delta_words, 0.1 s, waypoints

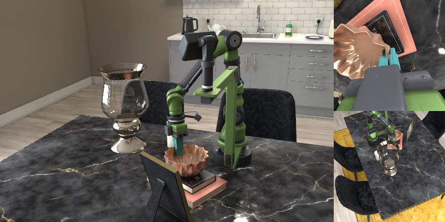R 28 614 1176, 4 99 -11, -39 12 91, 7. Camera 1502, -1 35 94, 100 3 0

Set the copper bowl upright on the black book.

R down 5 tipaway 0 close 7
